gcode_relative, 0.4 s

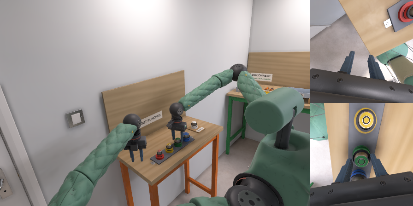R 623 -75 55, 0 0 -100, 94 34 0, 46. L 598 268 107, 0 0 -100, -68 -74 0, 35. Base. Camera -60 674 673, 72 -61 -33, -67 -74 -9

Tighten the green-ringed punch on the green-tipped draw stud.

T1 G91 G1 X0.3 Y0.3 Z16.8 A0.0 B0.0 C0.0 S46.3
